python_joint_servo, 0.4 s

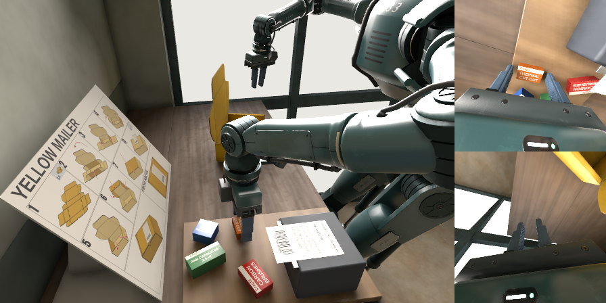R joints 100 54 -108 112 -95 79 -80, 441 -248 953, 9 -7 -99, 67 75 1, 24. L joints 83 74 -106 109 -99 70 -119, 388 372 856, 0 0 -100, -42 91 0, 66. Torso joints 413. Base. Camera 314 782 1296, 20 -82 -53, -97 -22 -3
right.servo_j([1.746, 0.948, -1.879, 1.957, -1.651, 1.387, -1.402])
right.gripper.move(0.024)
left.servo_j([1.457, 1.298, -1.846, 1.903, -1.736, 1.219, -2.071])
left.gripper.move(0.066)
torso.move(0.413)
base.move(0.000, 0.000, 0.000)

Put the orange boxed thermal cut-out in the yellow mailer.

right.servo_j([1.748, 0.947, -1.878, 1.957, -1.647, 1.390, -1.403])
left.servo_j([1.451, 1.290, -1.859, 1.892, -1.743, 1.200, -2.070])
torso.move(0.412)
